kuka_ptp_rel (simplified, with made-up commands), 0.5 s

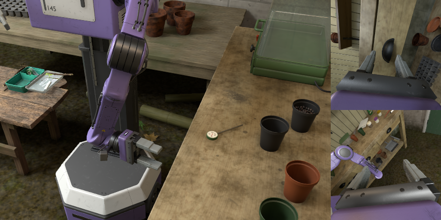R joints 140 58 55 133 100 31 19, 439 -38 419, 39 72 -58, 75 -61 -26, 94. L joints 78 14 22 91 5 147 34, 367 396 56, 17 98 0, 0 0 -100, 56. Torso joints 733. Camera 1062 655 776, -77 -26 -59, -33 95 1

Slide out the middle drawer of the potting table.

R: PTP_REL {A1 -0.01, A2 0.14, A3 -0.02, A4 0.03, A5 0.05, A6 0.04, A7 -0.15}
L: PTP_REL {A1 -0.22, A2 6.64, A3 -1.30, A4 -0.82, A5 -2.67, A6 -5.60, A7 2.27}
